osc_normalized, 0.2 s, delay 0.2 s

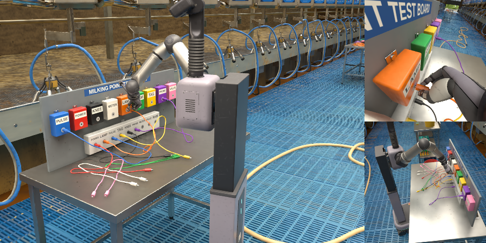R 522 -292 1007, 62 -6 -79, -36 -91 -21, 0, tips 8 32 103, 13 52 106, 6 38 52, -8 36 47. Base. Camera -414 1398 1530, 33 -89 -30, -94 -35 0

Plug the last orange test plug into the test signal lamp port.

[-0.021, 0.001, -0.004, 0.000, 0.000, 0.000, 1.00, -0.008, 0.007, -0.004, 0.000, 0.000, 0.000, 0.000, 0.000, 0.000, 0.000, 0.000, 0.000, 0.000, 0.000, 0.000]
